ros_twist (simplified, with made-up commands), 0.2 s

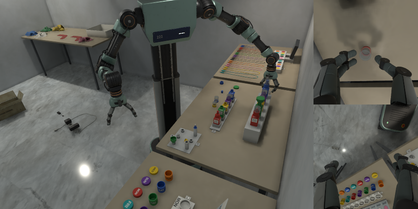R 410 -386 222, 0 0 -100, -21 98 0, 126, tips 0 -75 146, 12 74 147, -12 74 147. L 213 690 57, 7 4 -100, -82 -57 -8, 42, tips 0 30 145, 12 -29 146, -12 -29 146. Base. Camera 1363 -353 897, -82 14 -55, 23 97 -9

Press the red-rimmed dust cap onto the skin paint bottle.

right_twist: {linear: {x: 0.000, y: 0.000, z: 0.000}, angular: {x: 0.00, y: 0.00, z: 0.00}}
right_gripper: {position: 0.126}
right_thumb: {thumb_x: 0.000, thumb_y: 0.000, thumb_z: 0.000}
right_index: {index_x: 0.000, index_y: 0.000, index_z: 0.000}
right_middle: {middle_x: 0.000, middle_y: 0.000, middle_z: 0.000}
left_twist: {linear: {x: -0.002, y: 0.002, z: -0.068}, angular: {x: 0.00, y: 0.00, z: 0.00}}
left_gripper: {position: 0.033}
left_thumb: {thumb_x: 0.000, thumb_y: -0.036, thumb_z: 0.000}
left_index: {index_x: 0.000, index_y: 0.037, index_z: -0.003}
left_middle: {middle_x: 0.000, middle_y: 0.036, middle_z: -0.001}
cmd_vel: {linear: {x: 0.000, y: 0.000}, angular: {z: 0.00}}
